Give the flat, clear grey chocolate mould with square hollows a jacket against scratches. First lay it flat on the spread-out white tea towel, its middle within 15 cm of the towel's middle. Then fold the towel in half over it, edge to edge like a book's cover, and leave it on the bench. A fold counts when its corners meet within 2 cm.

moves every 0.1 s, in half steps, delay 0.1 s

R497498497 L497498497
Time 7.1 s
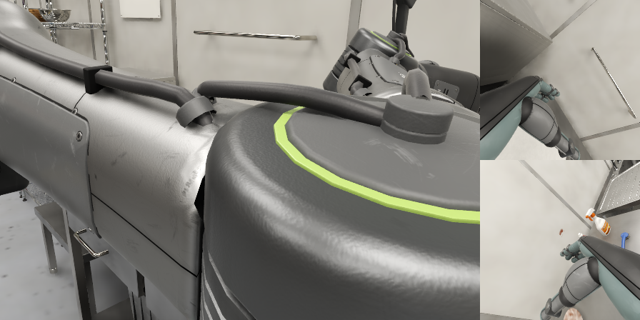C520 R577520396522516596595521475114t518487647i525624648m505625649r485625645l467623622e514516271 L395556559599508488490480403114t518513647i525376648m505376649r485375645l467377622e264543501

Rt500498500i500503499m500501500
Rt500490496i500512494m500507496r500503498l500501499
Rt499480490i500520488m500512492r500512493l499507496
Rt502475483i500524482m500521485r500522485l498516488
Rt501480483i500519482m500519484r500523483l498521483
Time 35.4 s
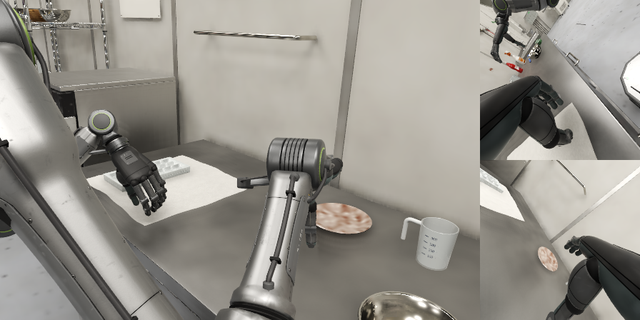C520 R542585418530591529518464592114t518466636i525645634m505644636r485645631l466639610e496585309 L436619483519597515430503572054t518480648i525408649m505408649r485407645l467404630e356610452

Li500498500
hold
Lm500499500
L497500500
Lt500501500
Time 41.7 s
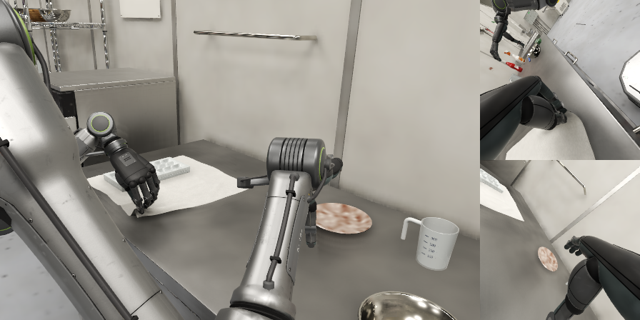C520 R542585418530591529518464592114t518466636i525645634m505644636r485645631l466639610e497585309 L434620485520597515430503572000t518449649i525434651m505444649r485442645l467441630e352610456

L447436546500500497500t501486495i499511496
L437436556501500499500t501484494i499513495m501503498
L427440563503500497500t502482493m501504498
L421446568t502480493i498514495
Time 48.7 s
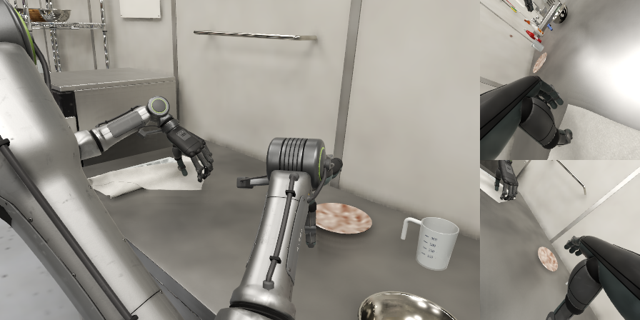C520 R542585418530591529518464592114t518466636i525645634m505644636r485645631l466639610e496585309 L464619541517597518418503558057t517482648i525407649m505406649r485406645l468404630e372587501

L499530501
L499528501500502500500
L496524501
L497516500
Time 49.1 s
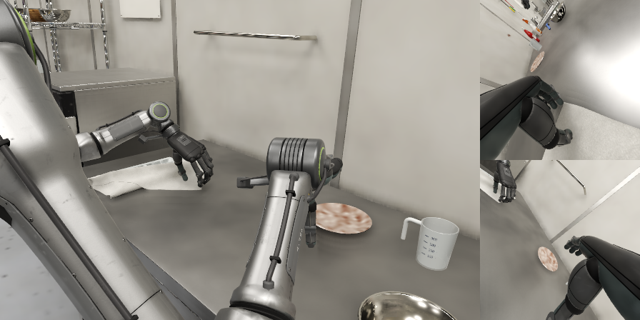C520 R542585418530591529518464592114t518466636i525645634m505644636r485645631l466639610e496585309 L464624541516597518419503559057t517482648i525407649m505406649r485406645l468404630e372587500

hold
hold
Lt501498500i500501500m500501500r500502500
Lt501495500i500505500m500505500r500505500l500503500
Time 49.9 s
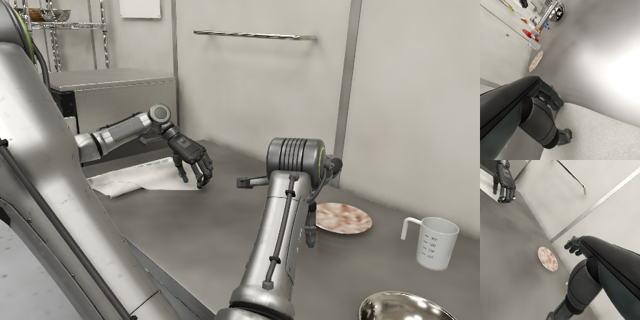C520 R542585418530591529518464592114t518466636i525645634m505644636r485645631l466639610e496585309 L464625542516597518419503559052t517481648i525410649m505412649r485411645l468407630e372587500

Lt501495500i500504500m500505500r500505500l500503500
Lt501495500i500504500m500505500r500505500l500503500
Lt501495500i500504500m500505500r500505500l500503500
Lt501494500i500504500m500505500r500505500l500504500
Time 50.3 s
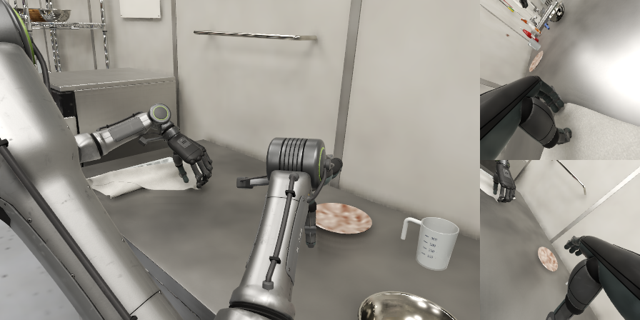C520 R542585418530591529518464592114t518466636i525645634m505644636r485645631l466639610e496585309 L464625542516597518419503559045t517479648i525414649m505418649r485418645l468411630e372587500

Lt501494500i500504500m500505500r500505500
Lt501494500i500505500m500505500r500505500l500504500
Lt501493500m500505500r500505500l500504500
Lt502493500i500505500m500505500r500505500l500505500
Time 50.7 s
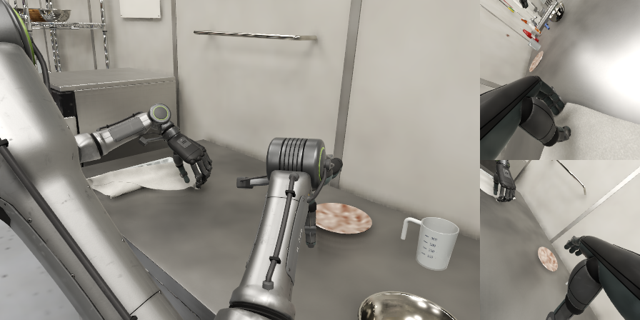C520 R542585418530591529518464592114t518466636i525645634m505644636r485645631l466639610e496585309 L464625542517597518419503559036t516475648i525417649m505425649r485424645l467415630e372587500

Lt502493500i500505500m500505500r500505500l500505500
Lt502493500i500505500m500505500r500505500l500505500
L494508500t501492500i501505500m500505500r500505500l500506500
Lt501492499i501505500m500505500r500505500l500506500
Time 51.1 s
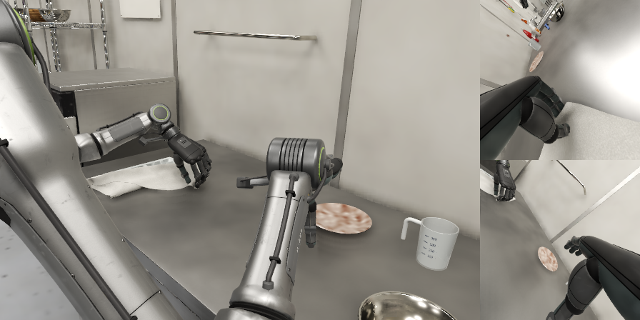C520 R542585418530591529518464592114t518466636i525645634m505644636r485645631l466639610e496585309 L464625542517597518419503559025t517469649i524422649m505431649r485431645l467421630e372587500

Lt501492499i500506500m500505500r500505500l500506500
Lt501493500i500506500m500505500r500505500l500506500
Li500506500m500505500r500505500l500506500
Lt500495500i500507500m500505500r500505500l500506500
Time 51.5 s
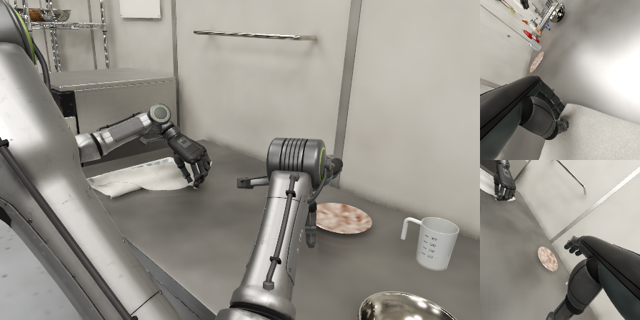C520 R542585418530591529518464592114t518466636i525645634m505644636r485645631l466639610e496585309 L464625541517597517419504559010t518460648i525427650m505437649r485437645l467429630e372587500

Lt500494500i500507500m500504500r500504500l500506500
Lt500494500i500508499l500506499
Lt500494500i501509499l500505499
Lt500493499i501508499m500502499
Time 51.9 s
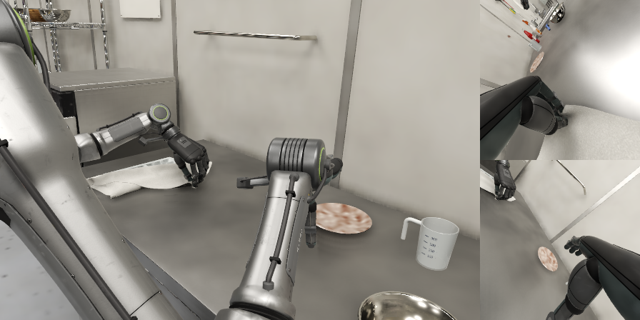C520 R542585418530591529518464592114t518466636i525645634m505644636r485645631l466639610e496585309 L464625541517597517419504559000t518454649i524434650m505441650r485442645l467437630e372587500

Lt500491499i500508498
Lt501489497m500504498
Lt501481493i499510496m501506497
Lt502475490i498514495m501508496
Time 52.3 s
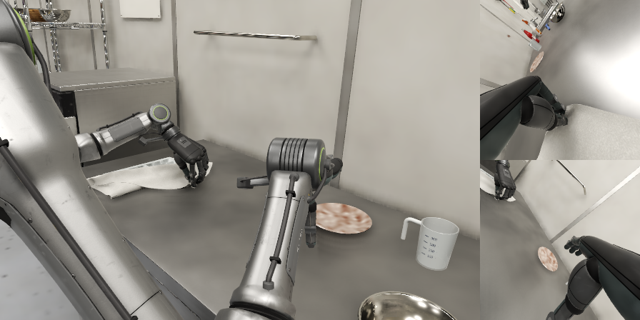C520 R542585418530591529518464592114t518466636i525645634m505644636r485645631l466639610e496585309 L464625541517597517419504559000t518453650i525437650m504441650r485442645l467440629e372587500

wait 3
L496508501500500500500
hold
hold
Lt503475491
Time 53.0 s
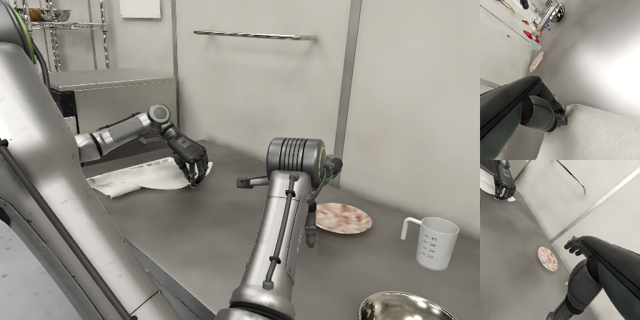C520 R542585418530591529518464592114t518466636i525645634m505644636r485645631l466639610e496585309 L464625541517597517419504559000t517453649i525438650m505441650r485443645l467440629e372587500

hold
hold
hold
hold
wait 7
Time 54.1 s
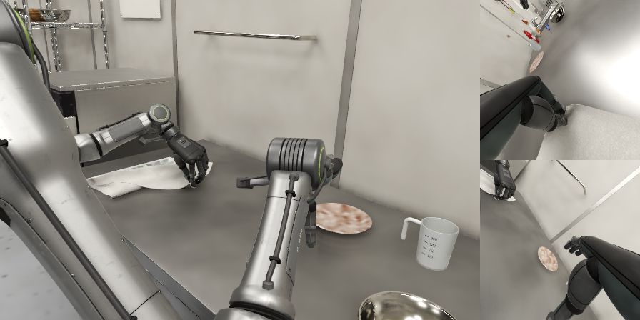C520 R542585418530591529518464592114t518466636i525645634m505644636r485645631l466639610e497585309 L464625541517597517420504559000t517453649i525438650m505441650r485443645l467440629e372587500

L496504504
L494496506
L491486511
L490474515501500499500
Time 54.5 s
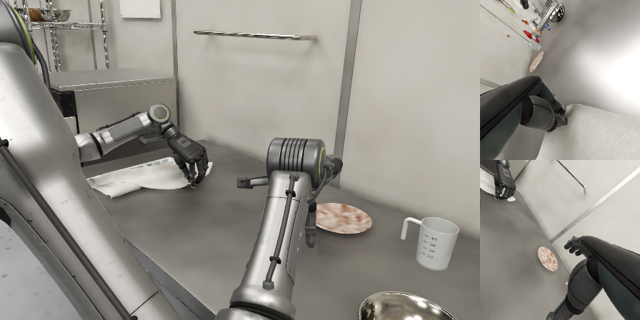C520 R542585418530591529518464592114t518466636i525645634m505644636r485645631l466639610e497585309 L464625542517597517419504559000t517453649i525438650m505441650r485443645l467440629e372587500

L488462522503498497500t502478493i499512496m501506497
L487454530t502484495i500509497m500505498
L483448539504498496500t501486496i500508498m500504498
L481448549504498496500
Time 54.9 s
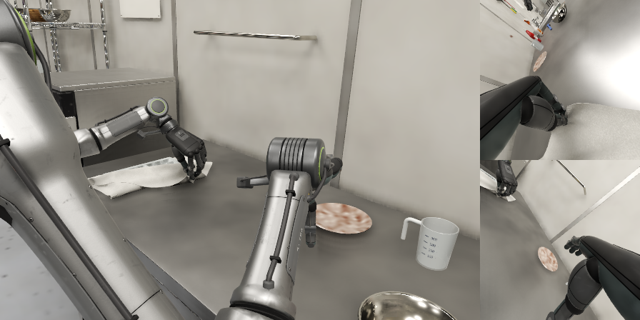C520 R542585418530591529518464592114t518466636i525645634m505644636r485645631l466639610e497585309 L462619546518597519419504559000t518453650i525438650m504441650r485443645l467440629e370586503

L475450561507496496500
L472452569506494494500
L469458577509494494500
L469464580507494493500
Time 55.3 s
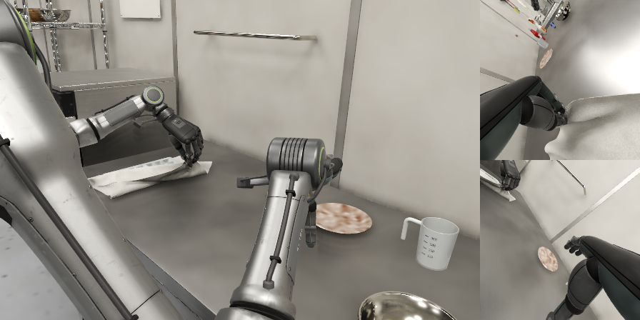C520 R542585418530591529518464592114t518466636i525645634m505644636r485645631l466639610e497585309 L458611556520595522418504557000t518452649i526437651m504441651r485443645l467440629e367581510

L468474582510494493500
L468482582509494492500
L468490584510494493500
L468496584510494493500
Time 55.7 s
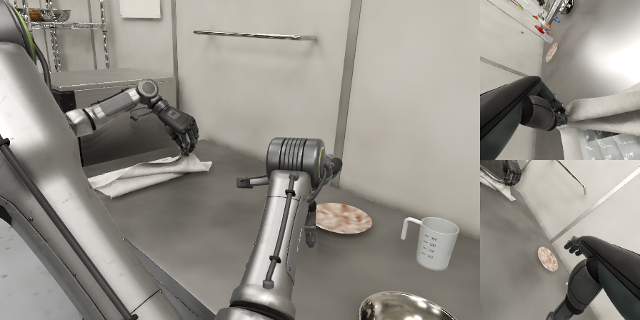C520 R542585418530591529518464592114t518466636i525645634m505644636r485645631l466639610e496585309 L454607571523593528416505554000t518452649i526437651m504441651r485443645l467440629e362575517

L468504584509494494500
L466512583509494492500
L469522580509494492500
L469530577510494493500t501485495i499510497m501506497
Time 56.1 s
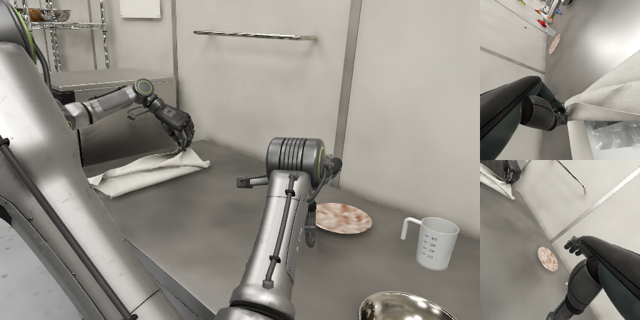C520 R542585418530591529518464592114t518466636i525645634m505644636r485645631l466639610e496585309 L448608586526591533415506552000t518452649i526437650m504441651r485443645l467440629e360569523

L472538569509496494500t501486495m501505497
L475544561507496496500t501484494i498511496m501506497
L480544548506496497500t501482494i498511496
L485544537506496497500t502480493i498512496m500507497
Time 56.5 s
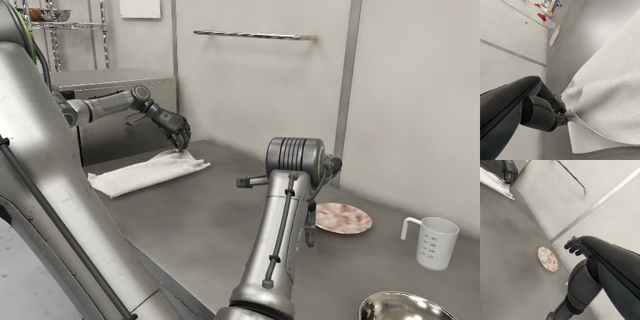C520 R542585418530591529518464592114t518466636i525645634m505644636r485645631l466639610e496585309 L444614598528589537414507550000t518453649i525437650m505441650r485443645l467440629e360565526

L488538525t502478492i499513495m500507496
L493532515t502476491i499514495
L494520508
Lt502482494i498511496m501506497
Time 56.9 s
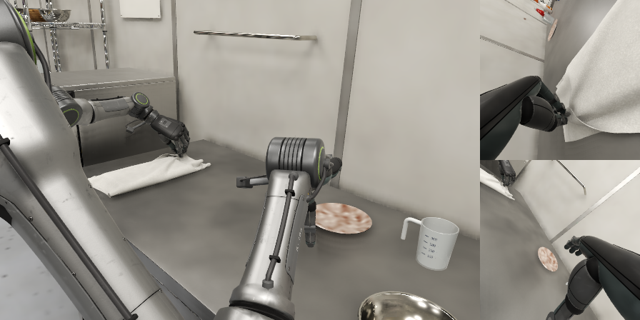C520 R542585418530591529518464592114t518466636i525645634m505644636r485645631l466639610e496585309 L443621603528588539413507549000t518452649i526437650m504441650r485443645l467440629e364562527

Lt501487496i498508497m501504498
hold
hold
Lm501505498
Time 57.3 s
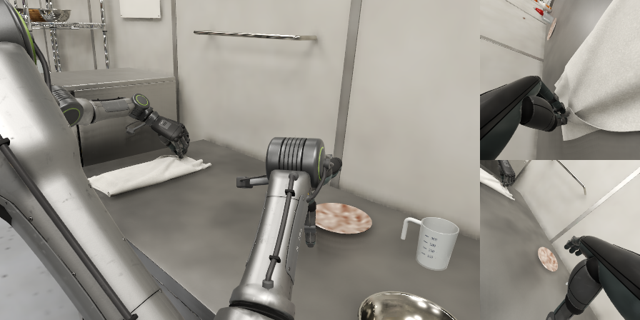C520 R542585418530591529518464592114t518466636i525645634m505644636r485645631l466639610e496585309 L442622603528588539413506549000t517452649i525437650m504441650r485443645l467440629e364561528

hold
L499494496
hold
hold
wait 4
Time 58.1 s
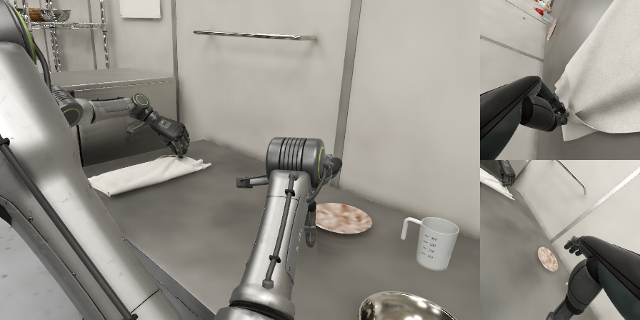C520 R542585418530591529518464592114t518466636i525645634m505644636r485645631l466639610e496585309 L442622603528588539413506549000t517452649i525437650m504441650r485443645l467440629e364561527

hold
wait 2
Lt501493497i499505498m501500498r500496500l500497501
Lt501501499i499498499m501493499r500491500l499492501
Lt500507499i500493499m500489500r501491500l500491500
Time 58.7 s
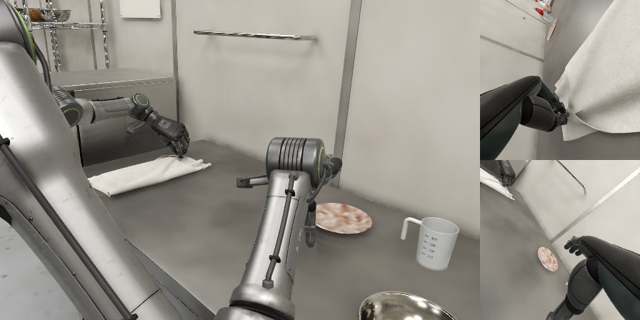C520 R542585418530591529518464592114t518466636i525645634m505644636r485645631l466639610e496585309 L442622603528588539413506549000t517452649i525436650m504440650r485442645l467439630e364561527

Lt501508500i500493499m500490500r500490500l501490500
Lm500495500l500494500
Lt500502500l501496500
hold
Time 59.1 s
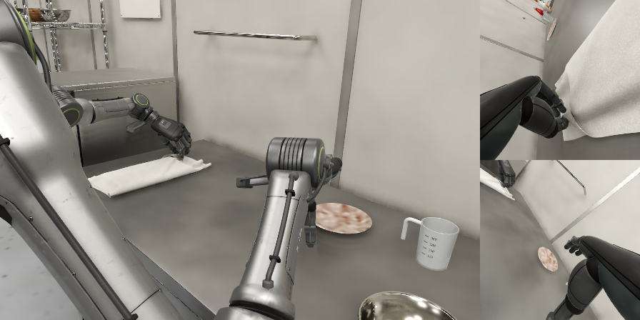C520 R542585418530591529518464592114t518466636i525645634m505644636r485645631l466639610e496585309 L442622603528588539413506549012t518459648i525430649m505429649r485430645l467428630e364561527

Lt500501500i500499500m500499500r500499500l500498500
Lt500505500i500496500m500495500r500495500l500495500
Lt500506500i500495500m500494500r500494500l500494500
Ll500496500
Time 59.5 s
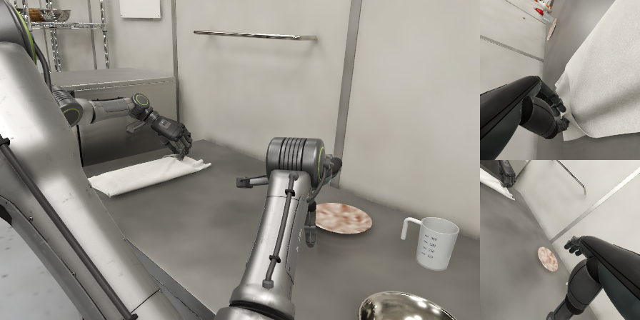C520 R542585418530591529518464592114t518466636i525645634m505644636r485645631l466639610e496585309 L442622603528588539413506549016t518461648i525428649m505427649r485427645l467424630e364561527

Li500498500
hold
L499496496501498499500t500501500i500498500m500499500r500499500l500499500
L496494490501496501500t500505500i500495500m500496500r500496500l500495500
L492490486503492503500t500502500i500498500m500499500r500499500l500498500
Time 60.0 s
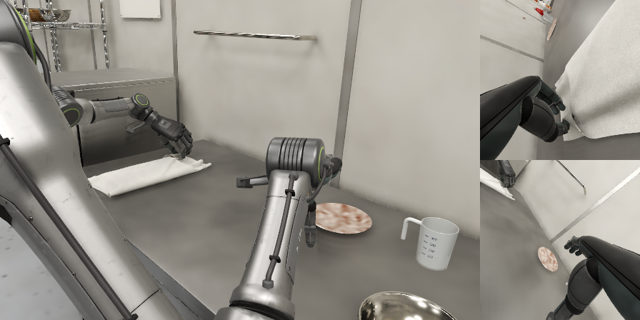C520 R542585418530591529518464592114t518466636i525645634m505644636r485645631l466639610e496585309 L443622603528588539413506549024t518465648i525423649m505423649r485422645l467420630e364561527

L489488480503490506500t500504500i500497500m500496500r500496500l500496500
L489488480504488507500t500501500i500499500m500499500r500499500l500499500
L489488480504488507500t500505500i500495500m500495500r500495500l500496500
L490488481504488507500t500507500i500493500m500493500r500493500l500493500
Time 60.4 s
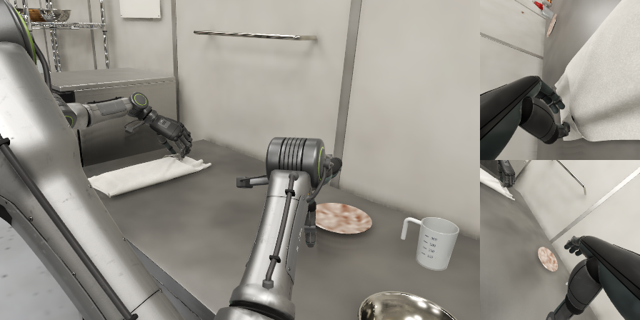C520 R542585418530591529518464592114t518466636i525645634m505644636r485645631l466639610e496585309 L441620601524588542410503544032t518469648i525419649m505419649r485418645l467416630e359567525

Lt500510500i500490500m500490500r500490500l500490500
Lt500510500i500490500m500490500r500490500l500490500
L497496497
hold
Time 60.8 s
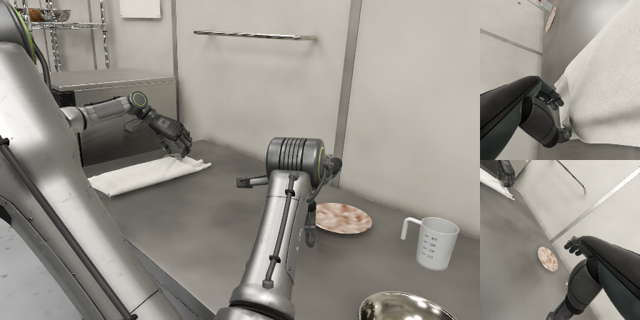C520 R542585418530591529518464592114t518466636i525645634m505644636r485645631l466639610e496585309 L440619599518587545408499539053t517479648i525409649m505409650r485408645l467406630e356570522

hold
L493500499500496503500
L490502498501494507500
L487508498503490511500
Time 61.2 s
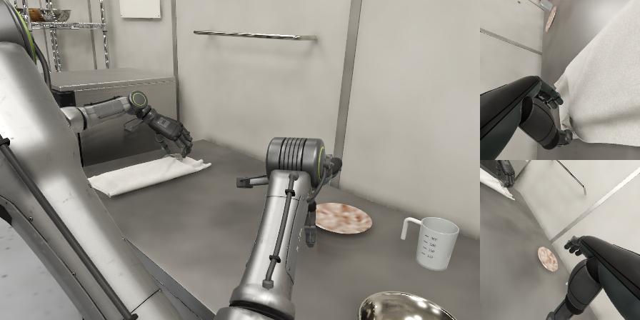C520 R542585418530591529518464592114t518466636i525645634m505644636r485645631l466639610e496585309 L439619599517588545408499538059t517483648i525406649m505406649r485405645l467403630e356570522

L484512498503490514500
L486518497503492511500
L487522498501494507500
L490518507500492503500
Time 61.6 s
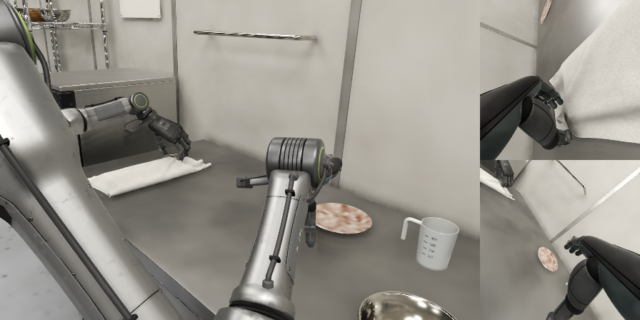C520 R542585418530591529518464592114t518466636i525645634m505644636r485645631l466639610e496585309 L437622599509588547406492533059t517483648i525406649m505406649r485405645l467403630e356572521

L488508517499488501500
L487500530497484500500
L487496535497480500500
L487498538497478500500
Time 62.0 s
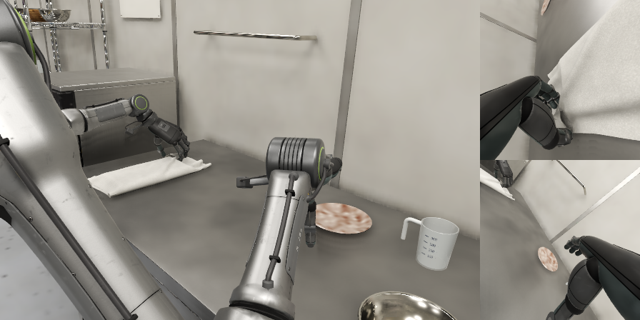C520 R542585418530591529518464592114t518466636i525645634m505644636r485645631l466639610e496585309 L435624602505589546404491527059t517483648i525406649m505406649r485405645l467403630e357571521

L488498539497476500500
L488498539497474500500
L491496542497470500500
L495498541499468499500
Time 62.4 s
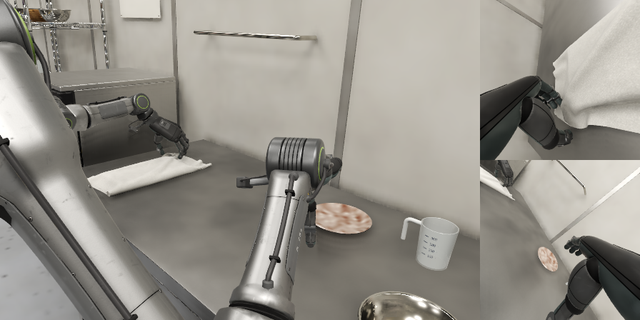C520 R542585418530591529518464592114t518466636i525645634m505644636r485645631l466639610e496585309 L433624609498590544401492513059t517483648i525406649m505406649r485405645l467403630e359568524

L498496541499468499500
L498490535499472499500
L497478528499476499500
L494462517
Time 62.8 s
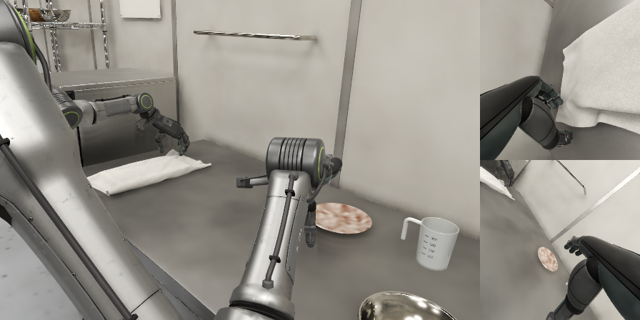C520 R542585418530591529518464592114t518466636i525645634m505644636r485645631l466639610e496585309 L432623616491591541400493495059t517483648i525406649m505406649r485405645l467403630e364563526

L490448504
L492446497
L492456494
L493474496
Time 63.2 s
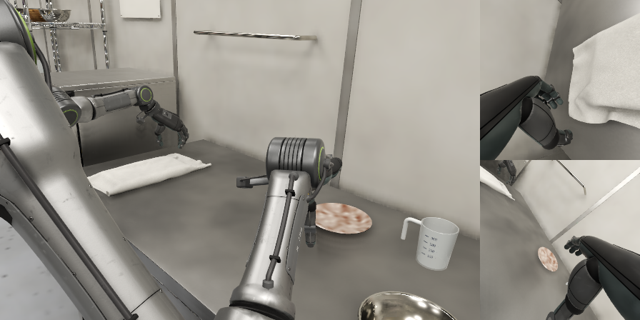C520 R542585418530591529518464592114t518466636i525645634m505644636r485645631l466639610e496585309 L431616618490591541401493490059t517483648i525406649m505406649r485405645l467403630e363562527

hold
L497496497
L500496497
hold
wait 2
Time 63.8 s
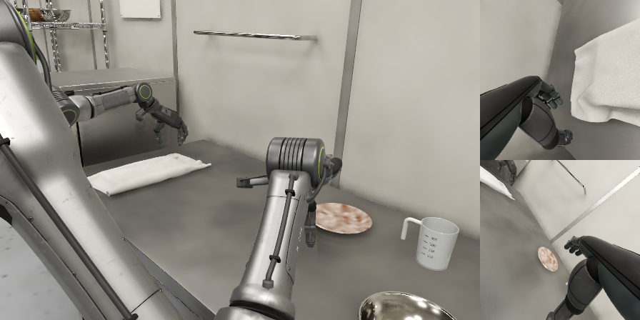C520 R542585418530591529518464592114t518466636i525645634m505644636r485645631l466639610e496585309 L430614617489591541401493490059t517483648i525406649m505406649r485405645l467403630e361562528

L492506500
L482516501
L467528504
L462536504
L465538504
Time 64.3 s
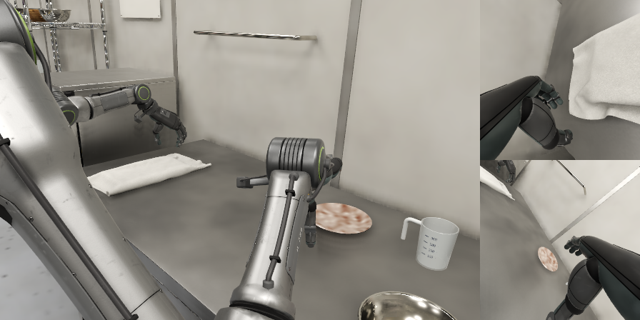C520 R542585418530591529518464592114t518466636i525645634m505644636r485645631l466639610e496585309 L428616618489591541401493490059t517483648i525406649m505406649r485405645l467403630e360563527

L473536501
L483532500
L493526499
L503516500
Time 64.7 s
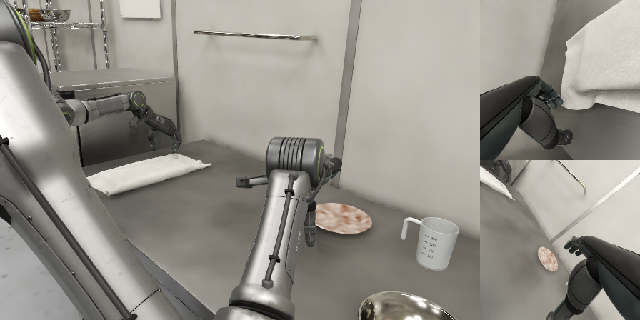C520 R542585418530591529518464592114t518466636i525645634m505644636r485645631l466639610e496585309 L423623619489591541401493490059t517483648i525406649m505406649r485405645l467403630e358564527

L511506503
L516504504
L518500504i500497501
L514488500i500496501
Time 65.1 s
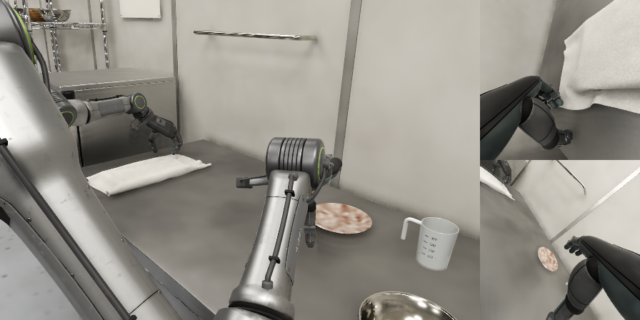C520 R542584418530591529518464592114t518466636i525645634m505644636r485645631l466639610e496585309 L425624619490591541401493491058t517483648i525408649m505406649r485405645l467403630e360563527

L509472497i500495501
L507450490500502500500
L507434482500506500500t500499500i500500499m500501500r500502500l500501500
L515442463499518499500t501495499i500504499m500502499r500505500l500504500
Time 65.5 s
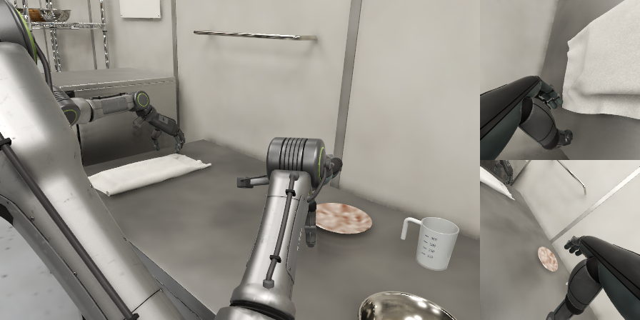C520 R542585419530591529518464592114t518466636i525645634m505644636r485645631l466639610e497585309 L427621620490591541401493491060t517483648i525404650m505406649r485405645l467403630e361562528

L522462448497530497500t500498500i500501500m500502500r500501500l500500499
L529482435493540496500t501500500m500501500r500501500l500501500
L532494430493544496500t500496500i500502500m500502500r500501500l500501500
L535496427492546494500t500499500i500502500
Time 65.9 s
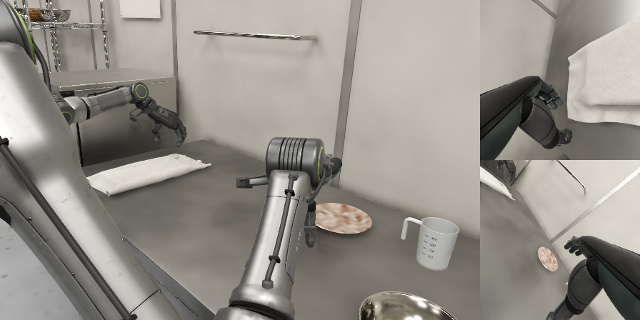C520 R542585418530591529518464592114t518466636i525645634m505644636r485645631l466639610e496585309 L431614612497591541400494505056t518481648i525405649m505407649r485408645l467404630e358564527

L535496427493546496500t500497500i500505500m500504500r500503500l500503500
L535496427493546496500t500498500i500502500m500501500
L535498427492546497500t500492499i500504499m500502499r500503500l500503500
L535498427490546496500t500499500i500503500m500502500
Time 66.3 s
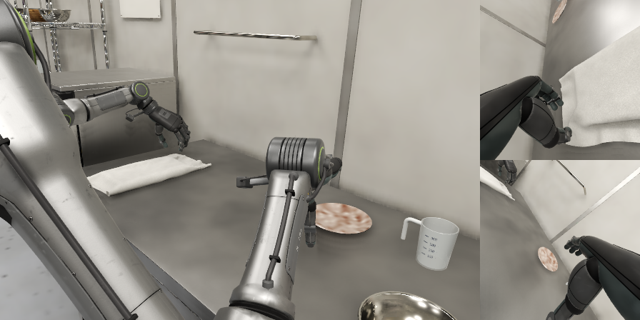C520 R542585418530591529518464592114t518466636i525645634m505644636r485645631l466639610e496585309 L437613600509592537405497531050t518477648i525410649m505411649r485411645l467408630e358565526

L536498428490546496500t500499500m500501500r500502500l500503500
L535496433492544494500t500495500i500504500m500503500
L532496438493540496500t500499500i500502500m500502500r500502500
L526498447494534497500t500499500i500502500m500501500
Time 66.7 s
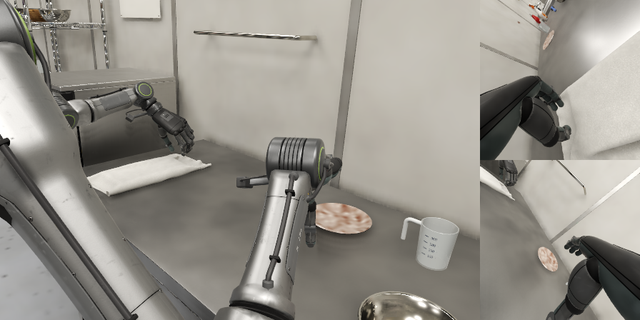C520 R542585418530591529518464592114t518466636i525645634m505644636r485645631l466639610e496585309 L444613588520594529417501555043t518473647i525413649m505412649r485413645l467411630e362565525

L522498454494528497500t500495499i500504499m500502500
L516498465496520499500t500501500i501500500m500499500
L512498475496514499500i500499500m500501500
L504498484499510499500t500504501
